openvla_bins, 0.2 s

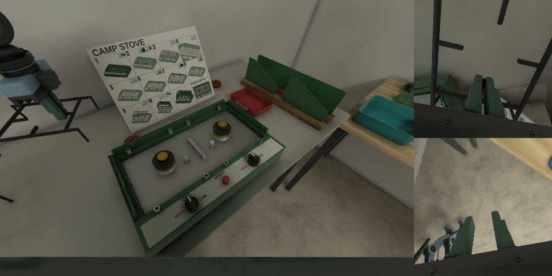R 646 -32 384, 0 65 76, 98 16 -15, 28. L -396 -65 431, 0 65 76, -23 -74 63, 5. Base. Head 0 49. Camera 1319, 0 -66 -76

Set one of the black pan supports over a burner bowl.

128 128 128 128 128 128 66 170 137 117 130 148 149 1 128 128 128 128 128
